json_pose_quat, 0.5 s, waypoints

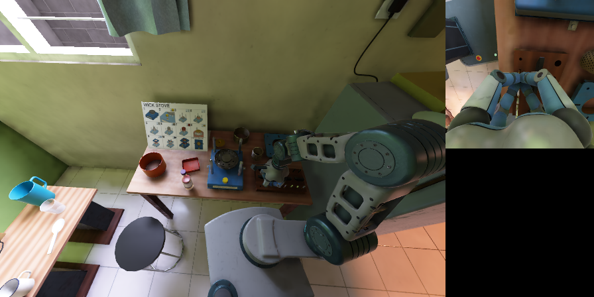R 291 -134 87, 0 0 -100, 56 -83 0, 0, tips 0 -8 157, 10 0 157, 0 11 158, -9 0 157. Base. Head -11 52. Camera 13 149 771, 60 -12 -79, -19 -98 0
{"arm": {"position": [0.291, -0.134, 0.087], "rotation": [0.001, -0.956, -0.293, -0.001], "gripper": 0.000, "thumb": [0.000, -0.008, 0.157], "index": [0.010, 0.000, 0.157], "middle": [0.000, 0.011, 0.158], "ring": [-0.009, 0.000, 0.157]}, "base": [0.000, 0.000, 0.000], "head": [-0.192, 0.912]}

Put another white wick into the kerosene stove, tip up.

{"arm": {"position": [0.344, -0.105, 0.162], "rotation": [0.002, -0.965, -0.264, 0.000], "thumb": [0.000, 0.006, 0.148], "index": [-0.012, 0.000, 0.143], "middle": [0.000, -0.012, 0.143], "ring": [0.012, 0.000, 0.143]}, "head": [-0.190, 0.912]}
